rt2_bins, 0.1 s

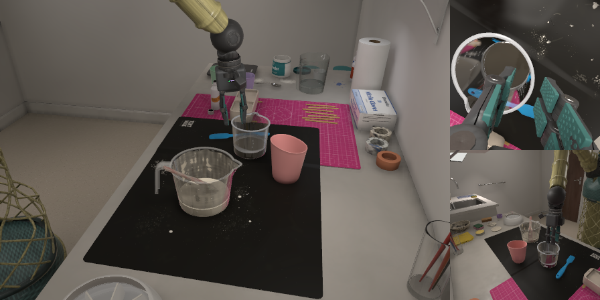R 780 -618 128, 8 -4 -100, -87 49 -9, 37. Camera 207 -1438 614, 47 72 -52, 83 -55 -1

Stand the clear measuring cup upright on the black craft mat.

0 128 128 142 128 128 128 99
